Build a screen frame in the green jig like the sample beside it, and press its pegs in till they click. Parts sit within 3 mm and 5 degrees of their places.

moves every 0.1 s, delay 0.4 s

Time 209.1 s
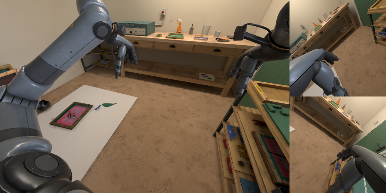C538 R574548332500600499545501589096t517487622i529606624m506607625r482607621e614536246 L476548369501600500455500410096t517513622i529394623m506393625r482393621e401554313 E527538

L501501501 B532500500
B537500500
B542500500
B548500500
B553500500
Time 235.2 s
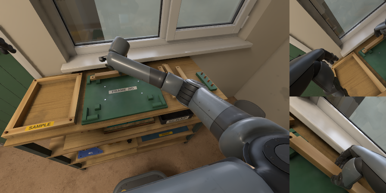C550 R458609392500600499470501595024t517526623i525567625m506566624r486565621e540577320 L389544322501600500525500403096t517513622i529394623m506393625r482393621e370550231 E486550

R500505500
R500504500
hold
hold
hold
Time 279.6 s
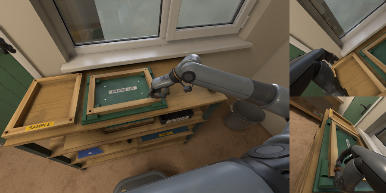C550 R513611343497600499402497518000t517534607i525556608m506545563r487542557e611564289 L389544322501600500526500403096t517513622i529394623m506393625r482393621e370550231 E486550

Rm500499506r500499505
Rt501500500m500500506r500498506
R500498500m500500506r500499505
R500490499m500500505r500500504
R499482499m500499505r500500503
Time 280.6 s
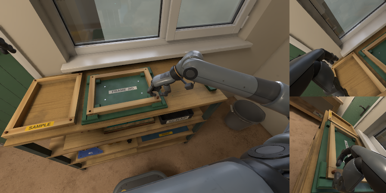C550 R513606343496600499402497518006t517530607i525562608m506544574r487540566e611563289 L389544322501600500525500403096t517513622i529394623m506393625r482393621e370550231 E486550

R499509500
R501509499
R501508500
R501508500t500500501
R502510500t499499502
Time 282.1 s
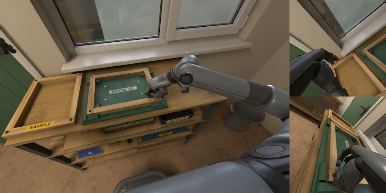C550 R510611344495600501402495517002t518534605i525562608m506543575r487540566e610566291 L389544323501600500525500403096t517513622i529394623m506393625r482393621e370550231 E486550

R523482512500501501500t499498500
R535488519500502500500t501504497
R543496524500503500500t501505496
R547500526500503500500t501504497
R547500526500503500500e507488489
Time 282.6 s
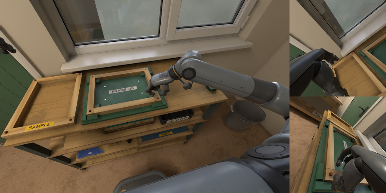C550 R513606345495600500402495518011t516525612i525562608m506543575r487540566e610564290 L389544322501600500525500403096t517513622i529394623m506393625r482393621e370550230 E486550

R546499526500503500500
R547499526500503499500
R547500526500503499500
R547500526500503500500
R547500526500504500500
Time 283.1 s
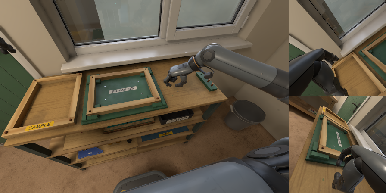C550 R536604358494600501403494523006t517530608i525562608m506543575r487540566e615557283 L389544322501600500526500403096t517513622i529394623m506393625r482393621e370550230 E486550

R547500526500504499500
R546500526500503499500e494503511
R546500526500503499500
R545501525500503499500
R541503522500503499500
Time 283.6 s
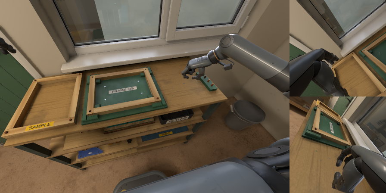C550 R562604372494600501404494529006t517530607i525562608m506543575r487540566e615558283 L389544322501600500525500403096t517513622i529394623m506393625r482393621e370550230 E486550

R533507518
R524511514
R514512508
R505510503
R501506500
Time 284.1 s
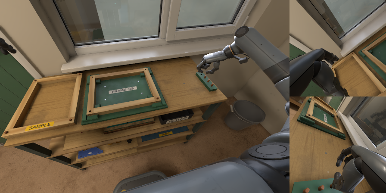C550 R585606385495600501406495534006t517530607i525562608m506543575r487540566e610561291 L389544322501600500526500403096t517513622i529394623m506393625r482393621e370550230 E486550

hold
R500500500
hold
R500501500
R500505500
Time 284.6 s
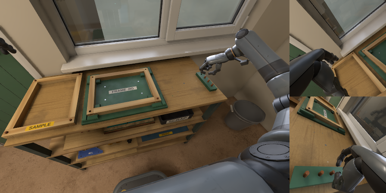C550 R590610388495600501406495534006t517530607i525562608m506543575r487540566e607564296 L389544322501600500525500403096t517513622i529394623m506393625r482393621e370550230 E486550

R500509500
R500512500
R500513500
R500510500
R500506500t500501500i500498500
R500502500500501500500t500503500i499496500
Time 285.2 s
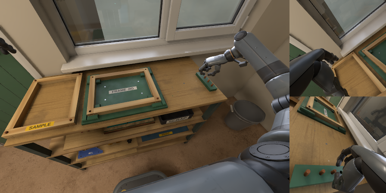C550 R590613388496600501406496534006t517530607i525562608m506543575r487540566e606564296 L389544322501600500526500403096t517513622i529394623m506393625r482393621e370550230 E486550

Rt500503500
R500498500t500504500i499496500
R500498500t500503500i499496500
Rt500503500i499496500
Rt501500499i500499499
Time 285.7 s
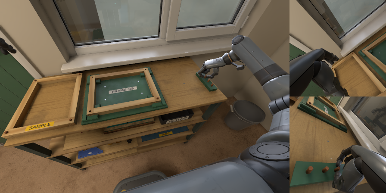C550 R590617388496600501406496535003t517532608i525559609m506543575r487540566e606566296 L389544322501600500526500403096t517513622i529394623m506393625r482393621e370550230 E486550

Rt501502498i500498498m500500498r500500499
Rt501505497i500496497m500500497r500500497
R500499500m500500497
R500494500t501506498i500495498m500500497r500500497
R500487500m500500497r500500497
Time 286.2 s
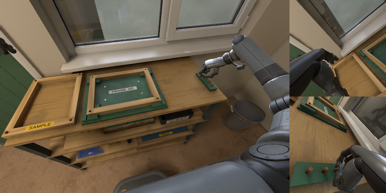C550 R590617388496600501406496535000t517533608i525556609m506543575r487540566e606566296 L389544322501600500526500403096t517513622i529394623m506393625r482393621e370550230 E486550

R500479499m500500497r500500497
R497474498m500500497r500500497e505487498
R483475493m500500497r500500497
R468480487
R458489482500499501500m500500497r500501498
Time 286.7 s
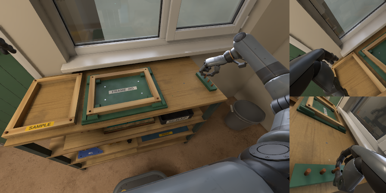C550 R590613388496600501406496535000t517535607i525555608m506543570r487540562e606565295 L389544322501600500526500403096t517513622i529394623m506393625r482393621e370550230 E486550

R453497480
R451501479
R450500479500499500500m500501499r500501499e506495490
R451500480e503494496
R451501480499499501500e501496499
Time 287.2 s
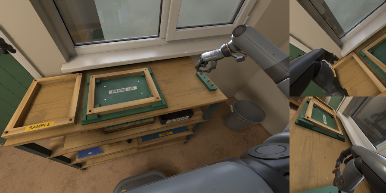C550 R576603383495600501406495534000t517535607i525555608m506544565r487541558e611560290 L389544322501600500525500403096t517513622i529394623m506393625r482393621e370550231 E486550

R451500480499499501500e499500502
R451500480
R451500479500499500500
R452499480
R451500480500499501500
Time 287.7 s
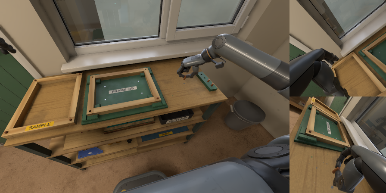C550 R550603371496600501406496533000t517535607i525555608m506544564r487542557e614557286 L389544322501600500526500403096t517513622i529394623m506393625r482393621e370550231 E486550

R451500480
R452500480
R451500480501499500500
R451500480
R451500480500499501500
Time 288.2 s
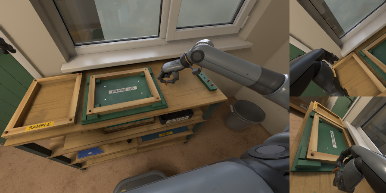C550 R523603360495600500405496531000t517535607i525555608m506544564r487542557e611561290 L389544322501600500526500403096t517513622i529394623m506393625r482393621e370550231 E486550

R451500480500499501500
R452501479500499500500
R451500479500499500500
R451500480
R451500481500499501500
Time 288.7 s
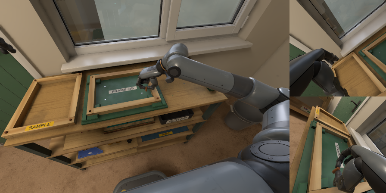C550 R496603349495600501405495530000t517535607i525555608m506544564r487542557e601569300 L389544322501600500526500403096t517513622i529394623m506393625r482393621e370550231 E486550

R451500480
R452500480
R452500480501499500500
R451500480
R452500480
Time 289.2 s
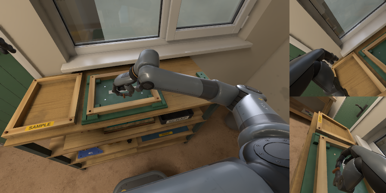C550 R469603338495600500404495528000t517535607i525555608m506544564r487542557e583577312 L389544322500600500526500403096t517513622i529394623m506393625r482393621e370550231 E486550

R458500482500500501500
R464501485
R474505489
R484509493
R493509497
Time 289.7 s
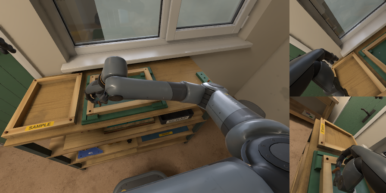C550 R444603327496600501404496527000t517535607i525555608m506544564r487542557e559580319 L389544322501600500526500403096t517513622i529394623m506393625r482393621e370550231 E486550

R498507500
R501505500
R501504500
hold
R500500500
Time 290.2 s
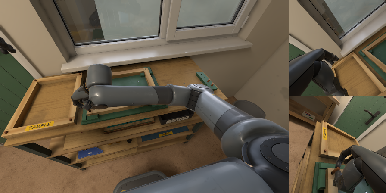C550 R433606322495600501404495527000t517535607i525555608m506544564r487542557e547581319 L389544322501600500526500403096t517513622i529394623m506393625r482393621e370550231 E486550

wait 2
R499500501499500500500
hold
R499502501
R500503501
R501503500i500494497m500501499r500501500
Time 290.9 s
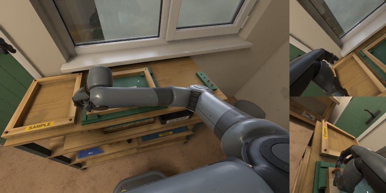C550 R433607323495600501404495527000t517535607i525555608m506544564r487542557e547582318 L389544322501600500525500403096t517513622i529394623m506393625r482393621e370550231 E486550

R501502500
R500502500
R500501500
hold
hold
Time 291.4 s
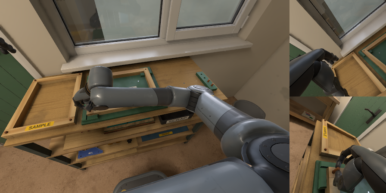C550 R433609323495600500404495527000t517535607i525555608m506545563r486543557e547582318 L389544322501600500525500403096t517513622i529394623m506393625r482393621e370550231 E486550

R500501500499500499500
R500503500
R500504500
R500504500t501504499i500496498
Rt500501499i500499499
R500502500t500499500i500501500
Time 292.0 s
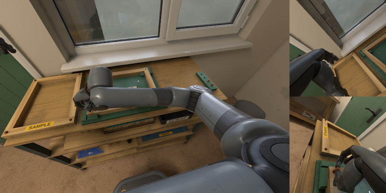C550 R433609323496600499404496527000t517535607i525555608m506545563r486543557e547583318 L389544322501600500526500403096t517513622i529394623m506393625r482393621e370550231 E486550

Rt500499500
Rt500498500i500502500
Rt500497500i500502500
Rt500496500i500504500
Rt500498500i500504500m500499503r500499502
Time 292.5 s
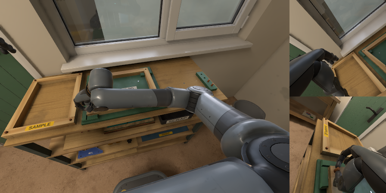C550 R433611323496600499404496527001t516534607i525556609m506545563r486543557e547583318 L389544322501600500526500403096t517513622i529394623m506393625r482393621e370550231 E486550

Rt501500500m500498507r500498506
Ri500502500m500498507r500497507
R500498500m500499507r500499506
R500490500m500500505r500500504e500493504
R500482500
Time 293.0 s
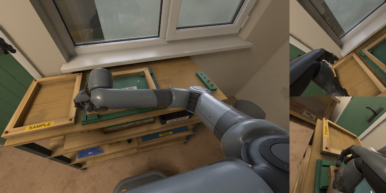C550 R433611323496600499404496527006t516530607i525561608m506545565r487542558e547583318 L389544322501600500526500403096t517513622i529394623m506393625r482393621e370550231 E486550

R496484500501500501500m500501502r500500502
R491493500502500501500
R491500501
R494504501
R497507501
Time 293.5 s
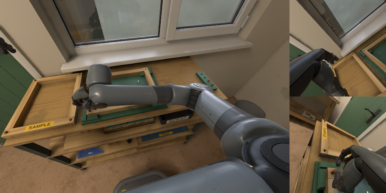C550 R433606323496600499404496528005t517531607i525562609m506543574r487541566e547581319 L389544322501600500525500403096t517513622i529394623m506393625r482393621e370550231 E486550

R500509500
R501509500
R501509500
R501510500t500499501
R502512500
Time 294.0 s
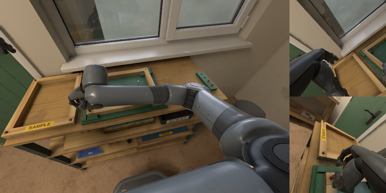C550 R429607324495600501404495527005t517531607i525562609m506544575r487540567e544580319 L389544322501600500526500403096t517513622i529394623m506393625r482393621e370550231 E486550

R503514500t499497503
R503515500
R502513501t499496504
R501512501t499495505
Rt499494506
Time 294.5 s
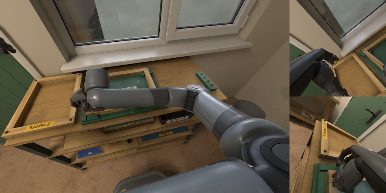C550 R430610324495600501404495527003t518533605i525562609m506544575r487540567e544582319 L389544322501600500526500403096t517513622i529394623m506393625r482393621e369550231 E486550

Rt499493506
R501510501t499492507
R499502501
R499492502t498491507
R509485505
R523482509t499496502
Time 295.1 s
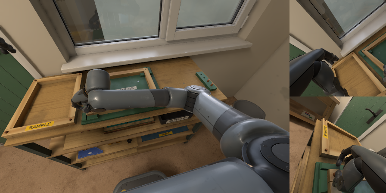C550 R430611324495600501404494527003t518533605i525562609m506544575r487540567e544583318 L389544323500600500525500403096t517513622i529394623m506393625r482393621e369550231 E486550

R538487512t501503497
R547495515t501505496
R550499517
R551500517500501500500t500503498e549494491
R551500517
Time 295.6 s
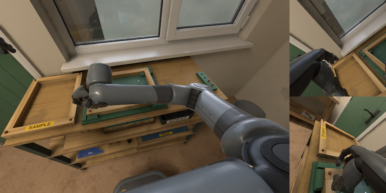C550 R435605325495600501404495528011t516525612i525562609m506544575r487540567e548580319 L389544322501600500525500403096t517513622i529394623m506393625r482393621e370550231 E486550

R551500516
R550500516
R550500517500501499500
R550500517
R550500517
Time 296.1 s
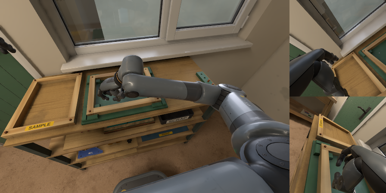C550 R461604334494600502404494529006t517530608i525562609m506544575r487540567e574579315 L389544322501600500525500403096t517513622i529394623m506393625r482393621e370550231 E486550

R550500517499501500500
R550500517
R550500517500501499500
R550500517
R550500517
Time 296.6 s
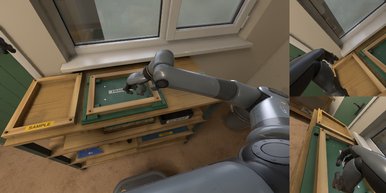C550 R488604344495600502405494529005t517531607i525562609m506544575r487540567e596572304 L389544322501600500525500403096t517513622i529394623m506393625r482393621e370550231 E486550

R550500517
R551500517500501500500
R551500517
R550500517499501499500e508485486
R550500517e506487489
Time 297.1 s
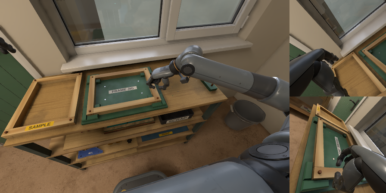C550 R515604353495600502405495531005t517531607i525562609m506544575r487540567e611560291 L389544322501600500525500403096t517513622i529394623m506393625r482393621e370550231 E486550

R550500517e504491492
R550500517500501500500
R550500517
R550500517
R550500517500501499500
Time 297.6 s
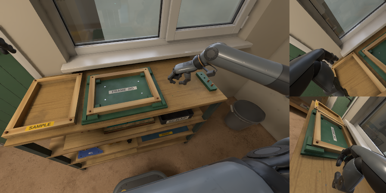C550 R543605362495600501406495532005t517531607i525562609m506544575r487540567e616552282 L389544322501600500526500403096t517513622i529394623m506393625r482393621e370550230 E486550

R549500517
R548501516
R545503515e494508513
R536507513e494506511
R525511509
